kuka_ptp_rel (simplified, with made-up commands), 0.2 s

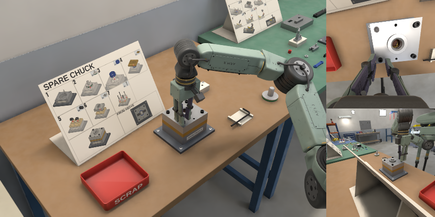R joints 40 113 -74 92 -66 104 -114, 707 98 129, 0 0 -100, -11 -99 0, 24. Torso joints 566. Base. Camera 81 730 880, 59 -51 -63, -66 -75 -1

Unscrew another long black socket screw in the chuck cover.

PTP_REL {A1 0.64, A2 3.06, A3 -2.58, A4 -0.91, A5 2.99, A6 -2.40, A7 22.17}
